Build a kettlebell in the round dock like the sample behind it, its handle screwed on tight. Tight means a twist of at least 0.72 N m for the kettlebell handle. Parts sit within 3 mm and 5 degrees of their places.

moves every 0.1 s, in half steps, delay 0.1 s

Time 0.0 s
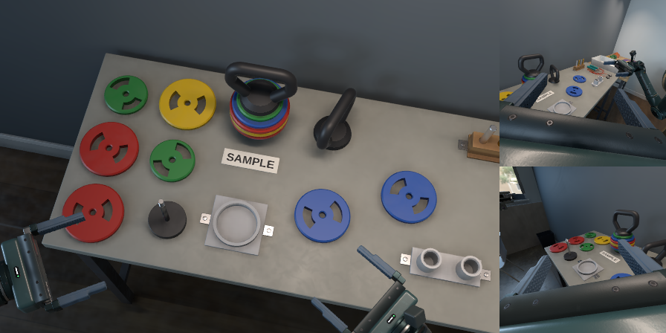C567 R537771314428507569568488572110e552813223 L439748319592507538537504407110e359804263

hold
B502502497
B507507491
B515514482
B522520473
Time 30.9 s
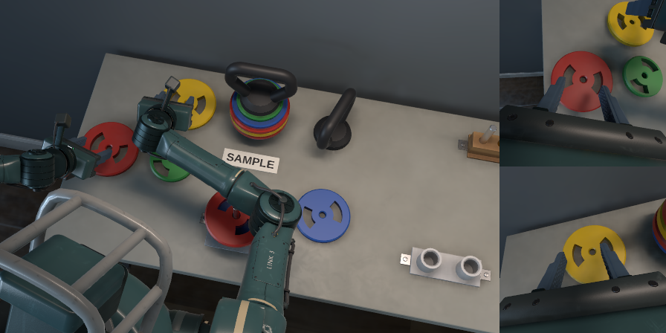C567 R462819431514566574598500482056e517781348 L420819401529577557589500454056e335753356

B507495500
hold
hold
hold
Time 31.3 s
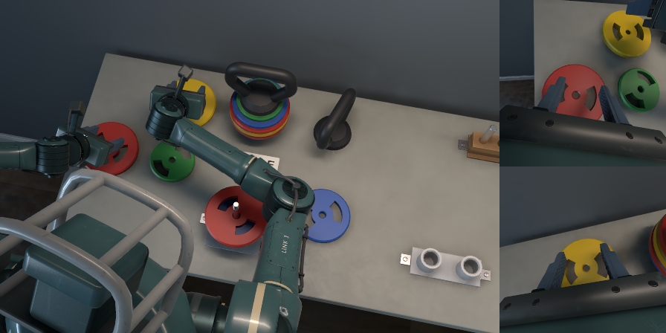C567 R464818433514566574598500482056e519781350 L422819404529577557589500454056e336753357

hold
hold
hold
R499518498
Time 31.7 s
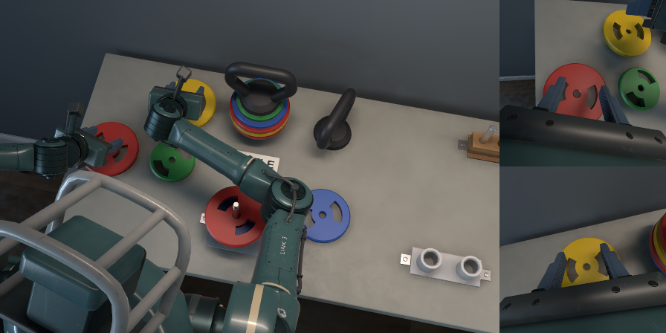C567 R464818433514566574598500482056e518781349 L422819403529577557589500454056e336753357

R497536497500498500500e499502498
R497546497e500500500
R499544498e498500501
R499542498e496502500
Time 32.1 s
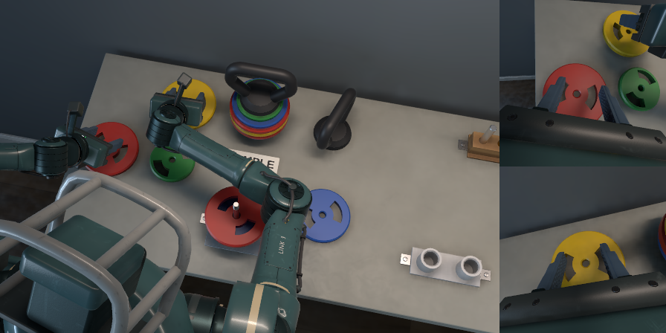C567 R464826433513566574599500483056e518782349 L422820403529577557589500454056e336753357

R500532500e496502500
R499518498e497502499
hold
hold
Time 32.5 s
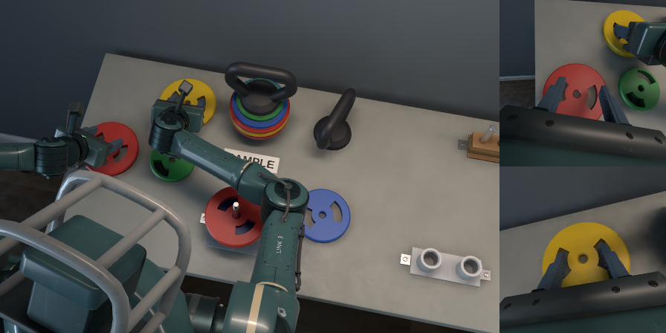C567 R464832433513566574599500483056e517782349 L422819404529577557589500454056e336753357

R500500500500500500460
R500500500500500500460
R500500500500500500460
R500500500500500500490
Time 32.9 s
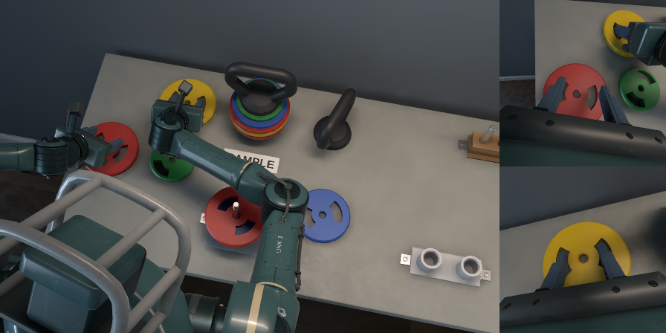C567 R463832433513566574599500483049e517782349 L422819404529577557589500454056e336753357

R500496500500498500490
R500472496500492500490e522478506
R500444485500484500500e543464508
R500420465504474500500e569462498
R502414440504468500500e584464487
